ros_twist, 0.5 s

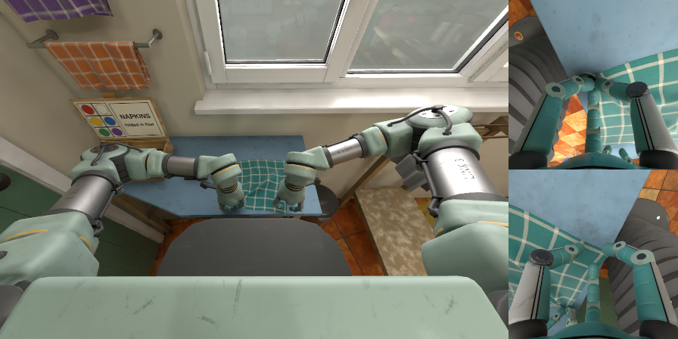R 359 -121 28, 0 0 -100, -98 18 0, 28, tips 0 -22 147, 19 11 147, -19 11 146. L 362 80 14, 0 0 -100, 97 26 0, 1, tips 0 11 144, 7 -2 144, -7 -3 144. Base. Head 0 54. Camera 99 0 618, 58 0 -82, 0 -100 0

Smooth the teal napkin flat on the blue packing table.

right_twist: {linear: {x: -0.018, y: 0.026, z: -0.002}, angular: {x: 0.00, y: 0.00, z: 0.13}}
right_gripper: {position: 0.045}
right_thumb: {thumb_x: 0.000, thumb_y: -0.014, thumb_z: 0.000}
right_index: {index_x: 0.011, index_y: 0.006, index_z: 0.000}
right_middle: {middle_x: -0.012, middle_y: 0.006, middle_z: 0.000}
left_twist: {linear: {x: 0.000, y: 0.000, z: 0.000}, angular: {x: 0.00, y: 0.00, z: 0.00}}
left_gripper: {position: 0.000}
left_thumb: {thumb_x: 0.000, thumb_y: 0.000, thumb_z: 0.000}
left_index: {index_x: 0.000, index_y: 0.000, index_z: 0.000}
left_middle: {middle_x: 0.000, middle_y: 0.000, middle_z: 0.000}
cmd_vel: {linear: {x: 0.000, y: 0.000}, angular: {z: 0.000}}
head: {pan: 0.00, tilt: 0.00}
